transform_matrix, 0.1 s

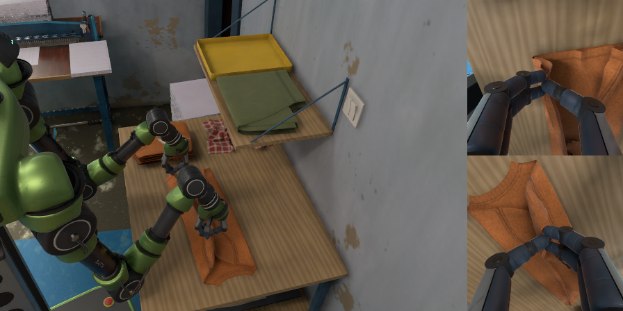R 474 -189 964, -6 3 -100, -79 61 6, 0, tips 0 -4 141, 12 7 145, -12 5 144. L 512 152 918, -13 2 -99, 91 -39 -12, 0, tips 0 4 141, 12 -8 144, -12 -6 144. Base. Camera 78 -849 2057, 41 59 -70, 85 -52 6
right matrix: -0.613 -0.788 -0.060 0.474 -0.790 0.612 0.027 -0.189 0.015 0.064 -0.998 0.964; gripper: 0.000; thumb: 0.000 -0.004 0.141; index: 0.012 0.007 0.145; middle: -0.012 0.005 0.144
left matrix: 0.386 0.914 -0.126 0.512 0.922 -0.387 0.015 0.152 -0.035 -0.122 -0.992 0.918; gripper: 0.000; thumb: 0.000 0.004 0.141; index: 0.012 -0.008 0.144; middle: -0.012 -0.006 0.144
base: 0.000 0.000 0.000

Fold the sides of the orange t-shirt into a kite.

right matrix: -0.619 -0.781 -0.087 0.497 -0.785 0.618 0.045 -0.193 0.018 0.096 -0.995 0.949; thumb: 0.000 0.012 0.132; index: 0.012 -0.008 0.138; middle: -0.012 -0.008 0.138
left matrix: 0.392 0.906 -0.157 0.524 0.919 -0.394 0.022 0.151 -0.042 -0.153 -0.987 0.910; thumb: 0.000 -0.011 0.132; index: 0.012 0.007 0.137; middle: -0.012 0.006 0.138
